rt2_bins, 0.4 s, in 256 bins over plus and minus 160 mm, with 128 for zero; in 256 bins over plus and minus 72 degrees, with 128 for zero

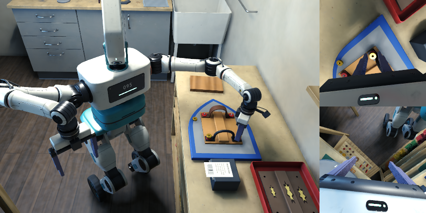R 360 -360 1005, 0 0 -100, 0 100 0, 128. L 573 375 860, 0 0 -100, 38 -92 0, 39. Base. Camera 1010 -504 1829, -58 47 -66, 62 79 2

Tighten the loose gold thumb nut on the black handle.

0 128 128 128 128 128 128 0 126 132 141 125 120 164 177 128 128 128
